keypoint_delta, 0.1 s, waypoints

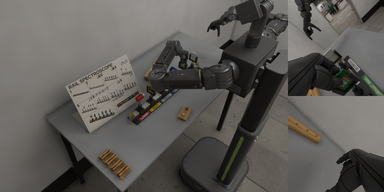R 494 903 1543, -1 100 0, -73 0 68, 52, tips 13 -4 105, 12 83 105, 6 36 62, -8 34 55, -18 33 50. L 254 956 1271, 6 100 6, -71 8 -70, 0, tips 14 -34 105, 21 -46 106, 5 -45 106, -8 -36 47, -18 -36 42. Base. Camera 1113, 0 71 71, 100 1 0

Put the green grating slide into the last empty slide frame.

R499500500504500497498500503t500500500i500500500m500500500r500500500l500500500 L500501500t501484493i498508497m499509496r500500500l500500500 B500500500
